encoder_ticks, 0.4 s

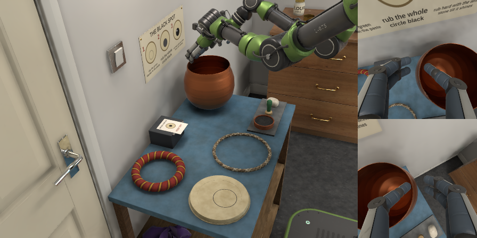R joints 16 15 98 29 -78 87, 662 -367 1042, 47 -35 -81, -43 -89 14, 25, tips 0 -22 145, 12 21 147, -12 21 147. L joints -31 42 54 27 -60 86, 731 -178 1042, 59 -3 -81, -24 -96 -15, 25, tips 0 22 146, 12 -21 146, -12 -21 146. Torso joints 747. Base. Camera 157 1036 1684, 40 -71 -58, -90 -43 -8
2232,2215,3167,2373,1161,3036,25,0,-22,145,12,21,147,-12,21,147,1693,2524,2667,2354,1369,3021,25,0,22,146,12,-21,146,-12,-21,146,747,0,0,2048

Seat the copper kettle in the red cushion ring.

2231,2218,3174,2372,1152,3042,25,0,-22,145,12,21,147,-12,21,147,1693,2525,2678,2352,1360,3026,26,0,22,146,12,-21,146,-12,-21,146,705,0,0,2048
